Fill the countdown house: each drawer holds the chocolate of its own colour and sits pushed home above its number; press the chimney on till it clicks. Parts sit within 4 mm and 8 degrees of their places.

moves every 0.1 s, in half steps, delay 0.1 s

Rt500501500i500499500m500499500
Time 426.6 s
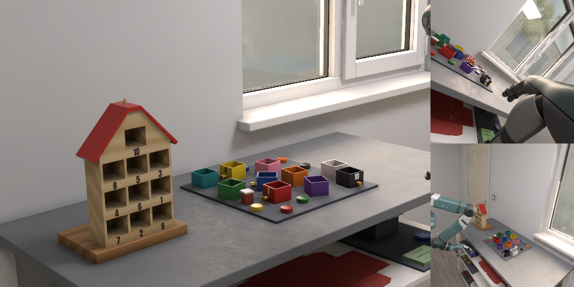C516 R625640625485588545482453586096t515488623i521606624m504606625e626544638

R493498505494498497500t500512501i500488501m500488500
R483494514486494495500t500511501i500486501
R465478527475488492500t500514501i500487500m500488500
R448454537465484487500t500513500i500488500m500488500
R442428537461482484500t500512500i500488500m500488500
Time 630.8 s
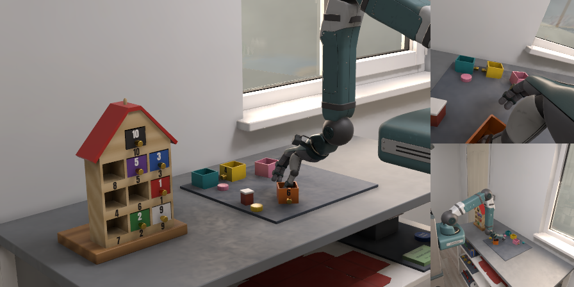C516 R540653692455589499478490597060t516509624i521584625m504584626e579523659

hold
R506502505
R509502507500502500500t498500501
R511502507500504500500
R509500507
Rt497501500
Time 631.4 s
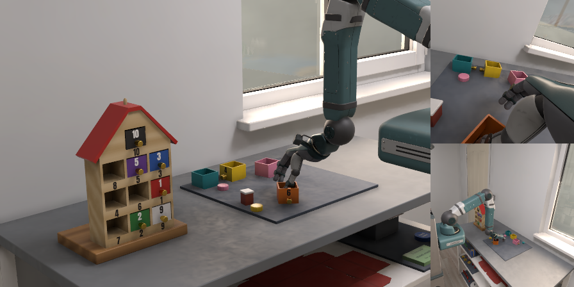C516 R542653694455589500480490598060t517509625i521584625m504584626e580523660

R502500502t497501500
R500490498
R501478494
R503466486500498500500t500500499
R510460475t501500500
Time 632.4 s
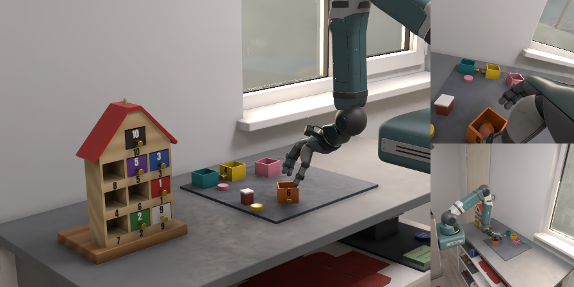C516 R547646683455589499478490597060t515510625i521584625m504584626e581515655

hold
hold
hold
hold
R498494498507492495500
R496488498513482487500
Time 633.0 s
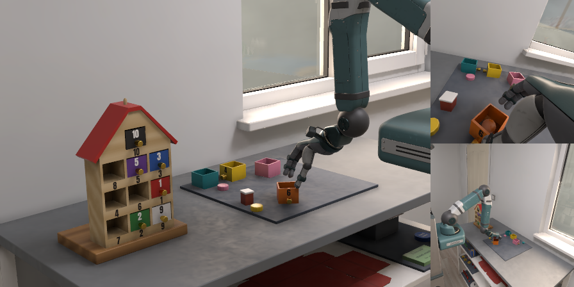C516 R547646682455589498477490597060t515510625i521584625m504584626e581515655

R494486495522470478500
R493486493529460471500
R491488491531456467500
R489490491533454467500
R489492489535452467500
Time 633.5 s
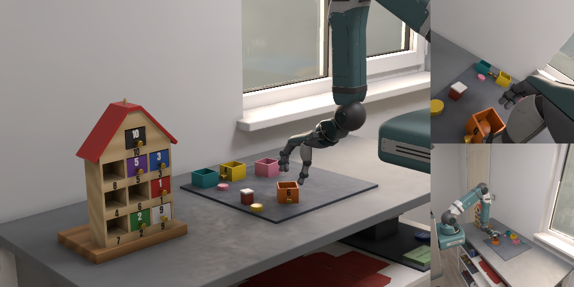C516 R546643681478597511443478579060t515510625i521584625m504584626e581510651

R491490489535454467500
R491492489535454467500
R491494487535454467500
R491494487537454467500
R493494489537454469500
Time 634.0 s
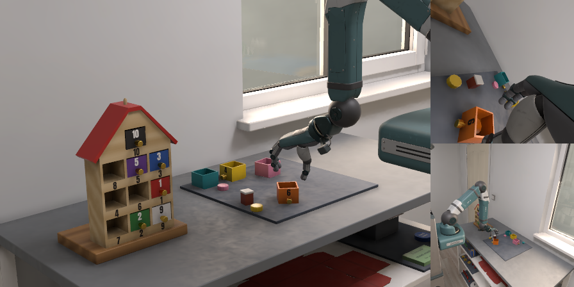C516 R545640679497592538409482538060t515510625i521584625m504584626e579508646

R495496489535458471500
R495502489531464475500
R497526494524472482500
R496550496517480488500
R498564498509490493500
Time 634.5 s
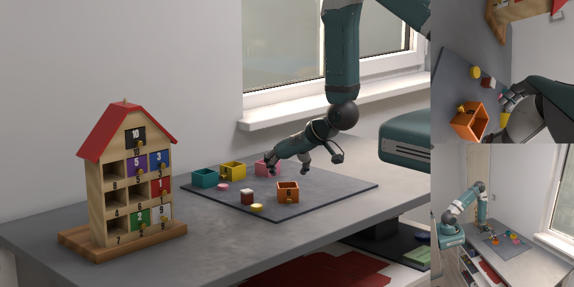C516 R544643678500578562400498502060t515510625i521584625m504584626e574513647

R500564498
R500550498500500500500
R500530498t501503500i500495500m500495500
R500514498
Ri500495500m500495500
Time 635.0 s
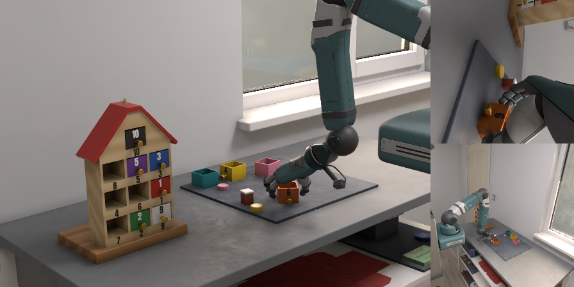C516 R544656678499577564400500499056t515511625i521582625m504582626e569525651

R500500500t500503500i500495500m500495500
Rt500503500i500495500m500495500
Rt500499500i500495500m500494500
Rt500503500i500499500m500499500
Rt500509499i500497500m500499499
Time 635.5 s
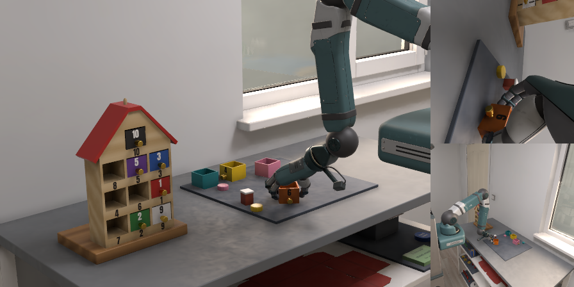C516 R544656678499577564400500499050t515511625i521576625m504576626e569525651

Rt501516498i500495499m500498499
Ri500493499
Rt501515498i500490498m500493498
Rt500514498
hold
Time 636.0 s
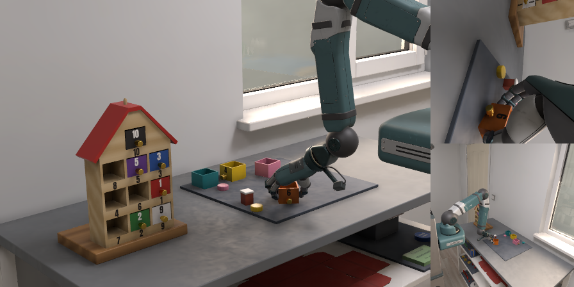C516 R544656678499577564400500499047t516514625i521576625m504577625e569525651

Rm500494499
hold
R500498500
R496488496500498500500
R489476487500494500500
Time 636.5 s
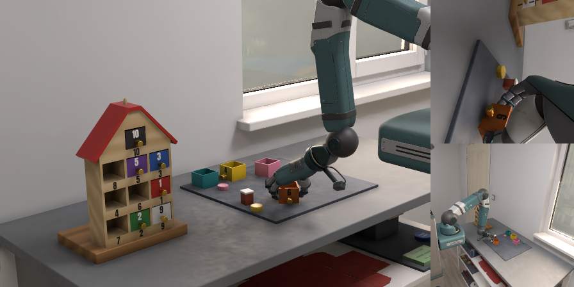C516 R543655678499577564400500499047t515514624i521576625m504576625e569524650

R473468471500490500500
R458464452500484500500
R442460434500478500500
R429460423500474500500
R426464417500472500500
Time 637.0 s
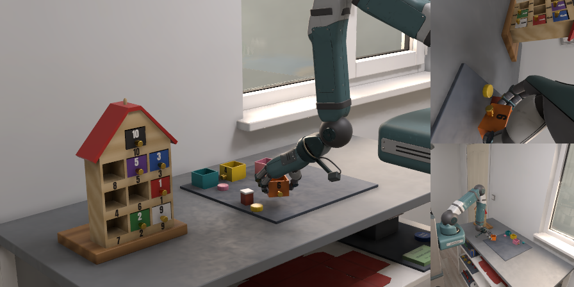C516 R532646666490577564401500485047t515514624i521576625m504576625e567514637

R424466414500472500500
R422468414500474500500
R420472412500474500500
R420474410500474502500
R422478410500476502500
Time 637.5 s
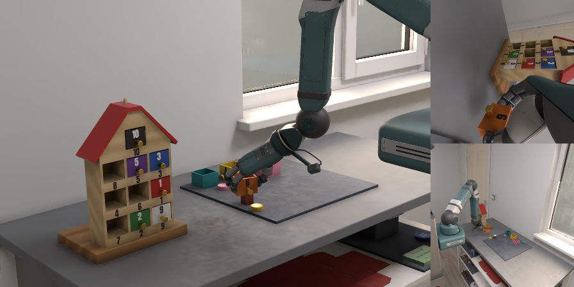C516 R511638644475576560408501461047t515514624i521576625m504576625e564508620

R420480410498478500500
R420484410498478500500
R420486408500478500500
R420490410500480500500
R416490412500482502500
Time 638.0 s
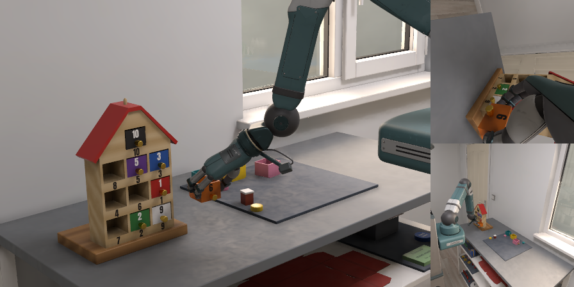C516 R491633623464576554417501444047t515514624i521576625m504576625e562508609

R418492416500484502500
R422494432500488500500
R428494453500492500500
R450496479
R472498499
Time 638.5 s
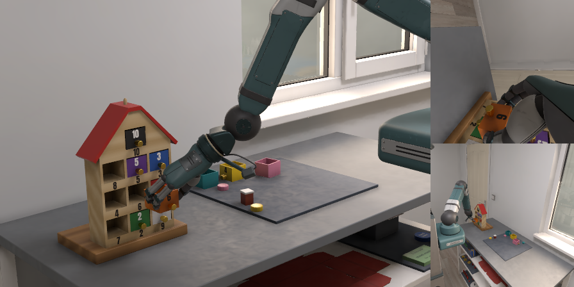C516 R468631603457576549425501433047t515514624i521576625m504576625e557514600

R489498505
hold
hold
R500500500
R496498502498502502500
R491498505
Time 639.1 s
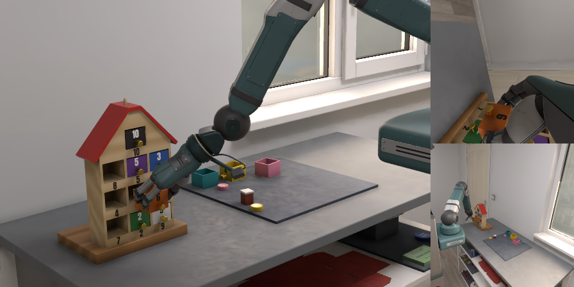C516 R466631604457576549425501434047t515514624i521576625m504576625e556515600

R491498507500502502500
R493498507
R493498507
R493500509
R491500509500502500500
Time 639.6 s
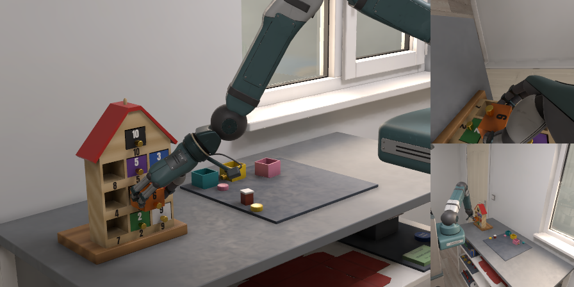C516 R463631606457576549424499435047t515514624i521576625m504576625e556516601

R491500509
R493500507
R493500507
R493498509
R493500509502500502500
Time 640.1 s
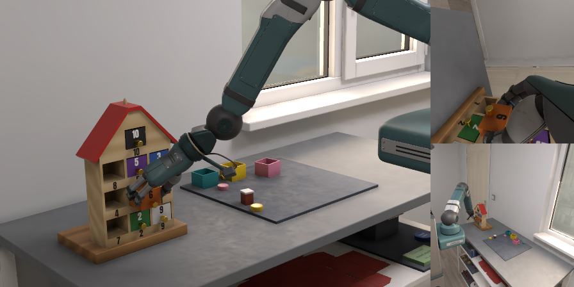C516 R461631608458576550423500436047t515514624i521576625m504576625e555517602

R493500509
R493500509500502500500
R493500509
R493500509
R493500507
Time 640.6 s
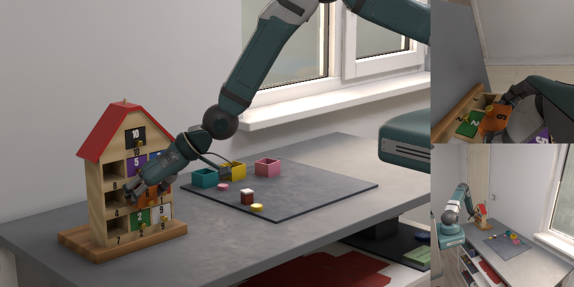C516 R459631611458575551423499436047t515514624i521576625m504576625e554519603

hold
R500498502
hold
hold
R504502498504496504500t502515498
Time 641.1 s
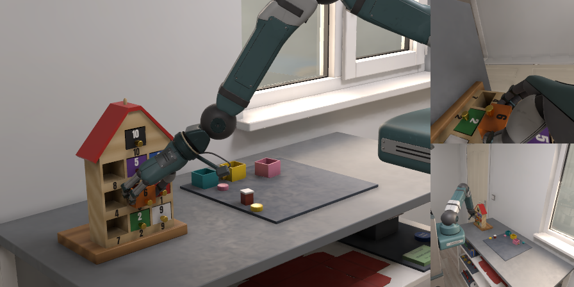C516 R458631611458575551423500437047t515514624i521576625m504576625e554519603

R506504499507494509500
R506504499509492509500
R504504498509492509500t501511499i500493499m500496499
Rt500504500i500498500m500499500
R502500500502498502500t500499500i500501500m500501500
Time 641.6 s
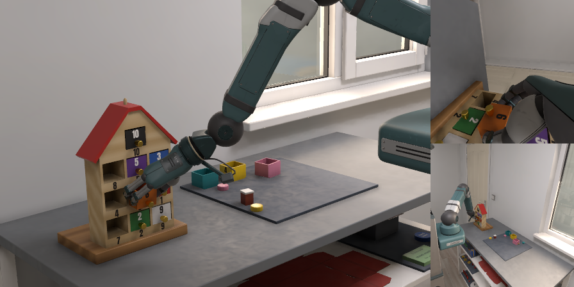C516 R459631611450568554426499433048t516513625i521576625m504576625e554520603

Rt500497500i500503500m500503500
Rt500495500i500505500m500505500
Rt499496500i500506500m500506500
Rt499499500
Ri500502500
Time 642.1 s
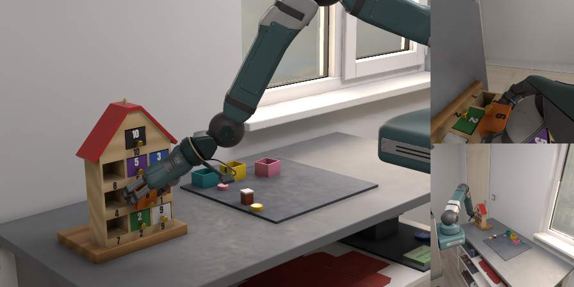C516 R459631611450568554426499432059t515509625i521583625m504583626e554520603

R502500498
R509500491t500501500
R518500482500498500500
R527500472498498502500
R533500467492500503500
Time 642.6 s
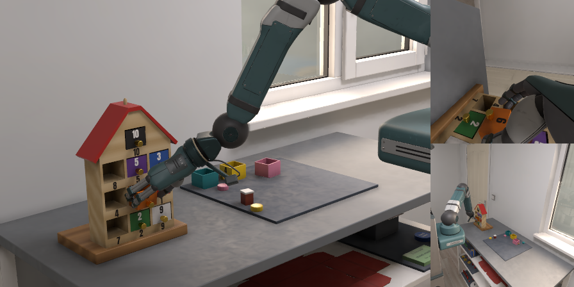C516 R463631607449568552427498431059t515510625i521583625m504584626e554518601

R530502479479510508500
R525504494469518511500
R520504504465522513500
R515504509465522513500
R507504513473518509500
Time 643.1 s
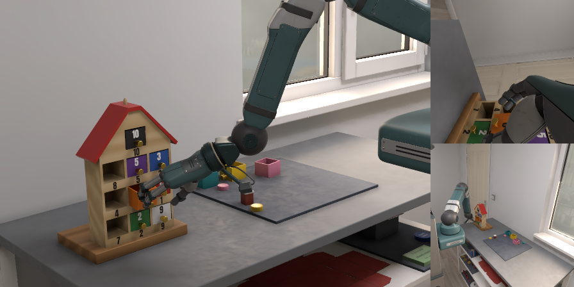C516 R469632605449575542420476445058t515510625i521583625m504584626e555517601

R499502514483512506500
R495502514491506505500
R493500513498504502500
R489500513
R486498517500502500500
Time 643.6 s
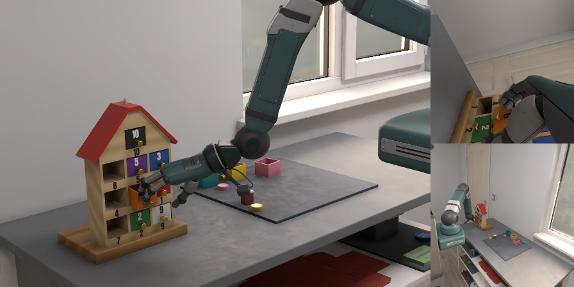C516 R467633608449577537417467455058t515510625i521583625m504584626e554519603

R482500522500504500500
R477500526500504500500
R480500522500504500500
R489500515
R495498508
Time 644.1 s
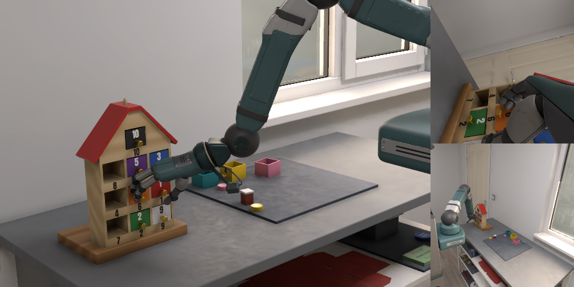C516 R463633614450577539416467458058t515510625i521583625m504584626e553521606

hold
hold
R515500487500498500500t500512500i500488500m500488500
R532500477500496498500
R552498485507494493500t500511500i500488500m500488500
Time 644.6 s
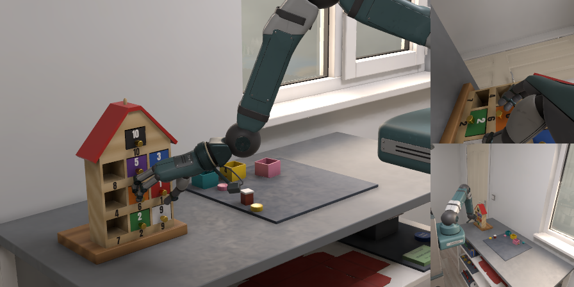C516 R465633612450577539416467457047t515515625i521577626m504577626e553521605

R566498504511494485500t500510500i500489500m500489500
R572496543516498477500t500509500i500495500m500494500
R571496579519502470500t500504500i500495500m500495500
R563494602519504466500t500501499m500498499
R553494614517504465500t500504499i500495499m500497499
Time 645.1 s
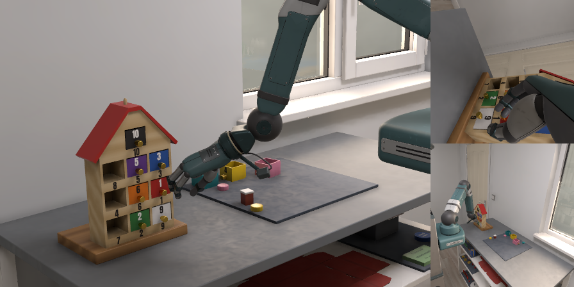C516 R483632622464580548413489452022t515528625i521565626m504565626e559511608

R549496619515506465500t500500499i500499500m500499500
R547498621513506467500t500504499i500498499m500499500
R547500623509504467500t500500501i500502500m500501500
R546500625507504465500
R546502625505502464500
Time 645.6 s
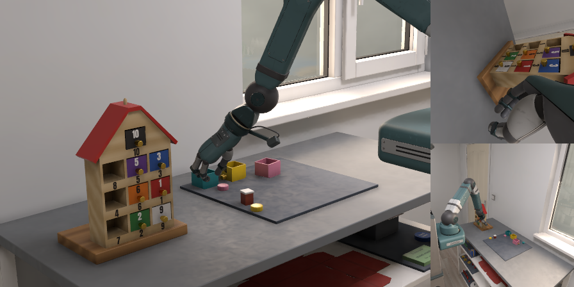C516 R497632653491580559413522456018t515530624i521563625m504563625e567506621

R546506625503502466500
R548508627499502468500
R548510625497500468500
R548512625495500469500
R551514623493498471500
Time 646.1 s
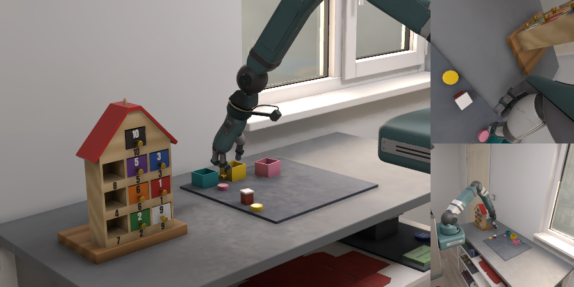C516 R511634689518579558425550456019t515530625i521564625m504564625e570512640

R551516623489496471500
R549518623487496473500
R547522621486496477500
R547522617484496478500
R541522600486494483500
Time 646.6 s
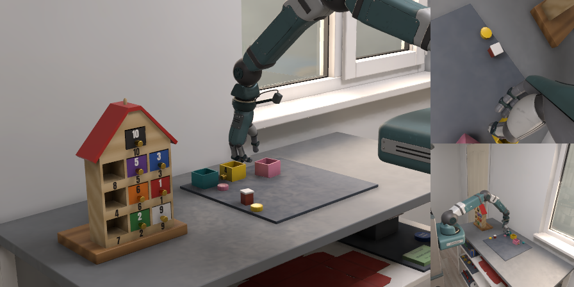C516 R523639718534579551439560448019t515530625i521564625m504564625e572527655

R533522579487494487500
R521520550493498493500
R510516525496500498500
R503508508
hold
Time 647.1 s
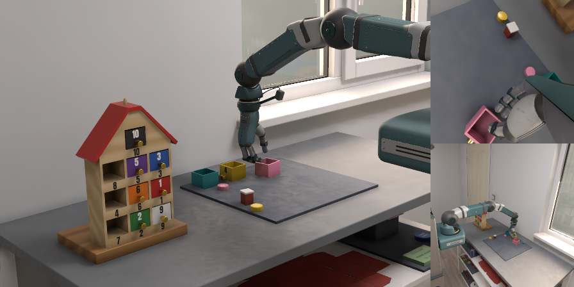C516 R530644733540580545447560441019t515530625i521564625m504564625e574550666

hold
R500498500500500500500
hold
hold
R509502485
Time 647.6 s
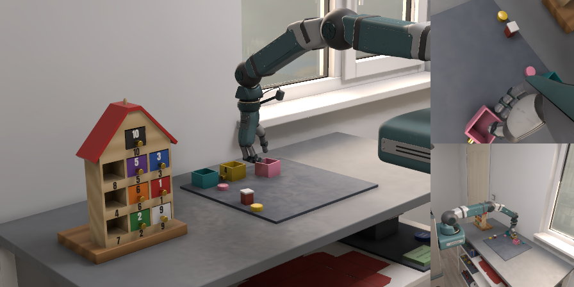C516 R530644733540580545446560441019t515530625i521564625m504564625e574550666

R523504470
R534506455500498500500
R539510449
R530518459
R514522479
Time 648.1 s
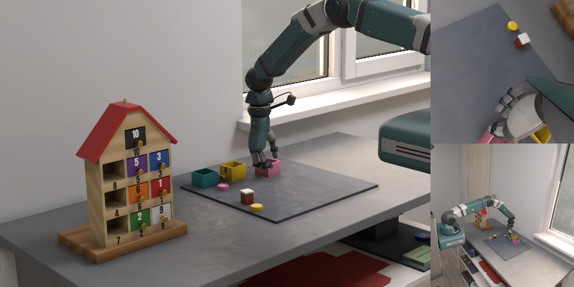C516 R537646723540580545447560440019t515530625i521564625m504564625e575537664

R493510509
R477494532
R468484545
R465486549
R472510538
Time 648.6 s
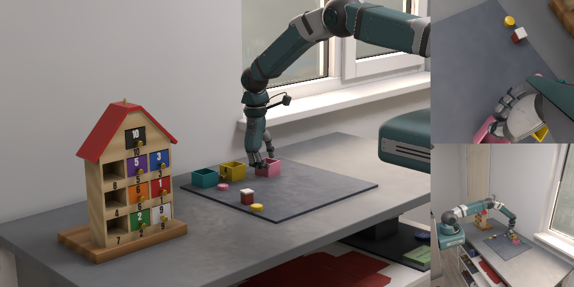C516 R532646730540580545447560440019t515530625i521564625m504564625e574547666

R482536522
R491538511
R498526504
R500512500
hold
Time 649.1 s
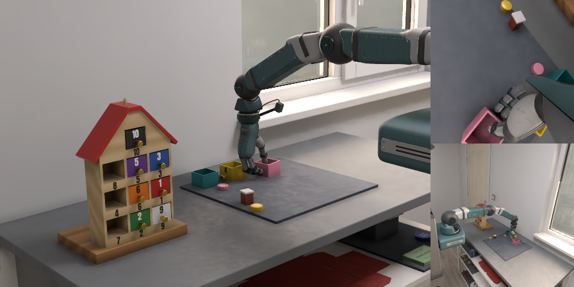C516 R530653733540580545447560440019t515530625i521564625m504564625e573559667

hold
Rt500507499i500496500m500496500
hold
Ri500496500m500496500
Rt500504500i500496500m500495500
Ri500496500
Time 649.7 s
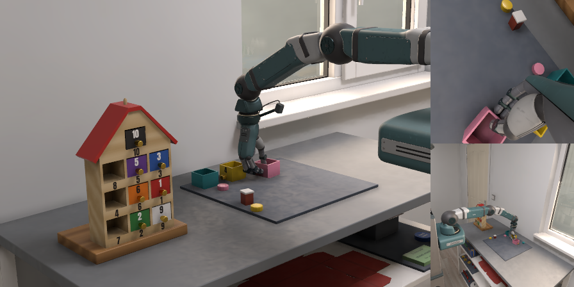C516 R530653733540580545447560440009t515536624i521560625m504560625e573559667

Rt500501500i500496500m500495500
Rt500498500i500501500m500495500
Rm500495500
Rt500501500i500499500m500500499
Rt500503500i500497500
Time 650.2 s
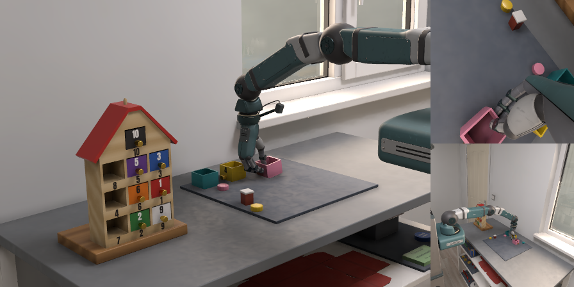C516 R530653733540580545447560440006t516535624i521559625m504553626e573559667

R500498500
R500482500
R500464500t500502499m500499500
R500446502i500498499
R502438500
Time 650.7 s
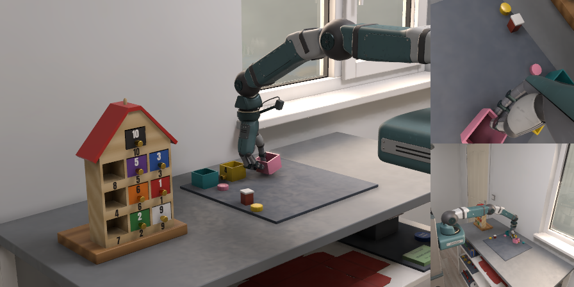C516 R530648733540580545447560440003t516537624i521556626m504555625e574553666

R502450500
R500470500
R500488500
R500496500
hold
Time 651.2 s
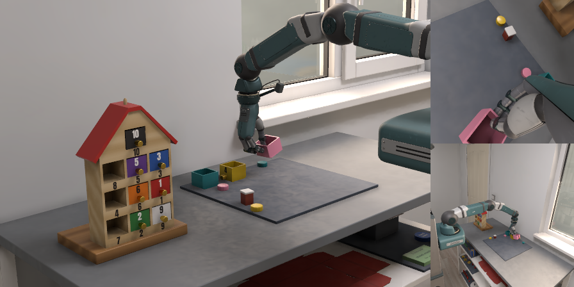C516 R530639733540580545447560440002t516537624i521555625m504554625e574547666

hold
R498500498500512500500
R497502492500528500500
R495502485500546500500i500500501
R494502483500562500500
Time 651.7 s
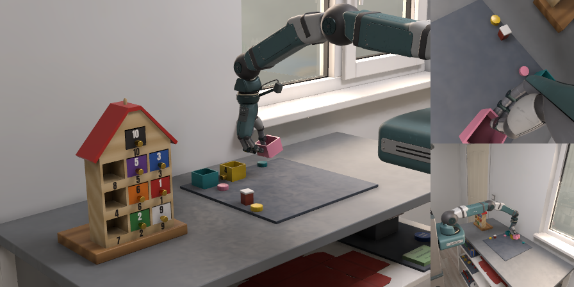C516 R530639732544580541441560446002t516537624i521555625m504554625e574548666

R494504481500574500500i500499500
R496504480500580500500
R496504480500582500500m500499500
R496504480500582500500
R498506480500582500500
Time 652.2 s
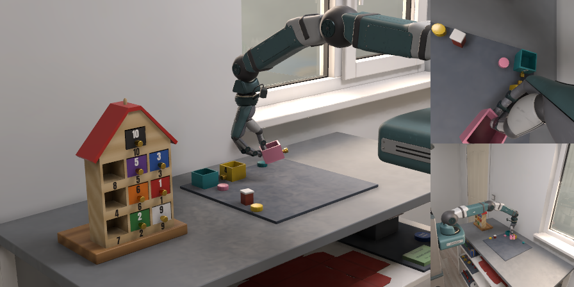C516 R529640725560580503420560495002t516537624i521555626m504554625e573549666

R500506480500582500500
R500508478500582500500
R500508478500584500500
R502510478500584500500
R504510478500582500500
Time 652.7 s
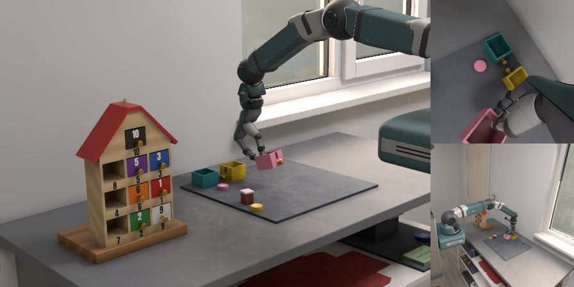C516 R528642717542579456445561557002t516537624i521555626m504554625e575542665

R504516476500580500500
R502520476500576500500
R502528480500562500500
R502532484500546500500
R501532490500528500500
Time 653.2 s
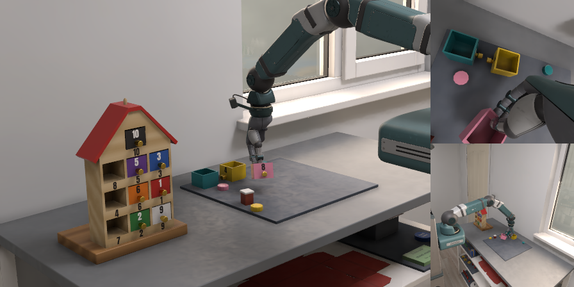C516 R527647711509580440489561579002t516537624i521555626m504554625e576537664

R502524496500512500500
R502514500t500501500
R500506500t500499500i500501500m500501500
Rt500497500i500504500m500504500
Rt500495500i500506500m500506500
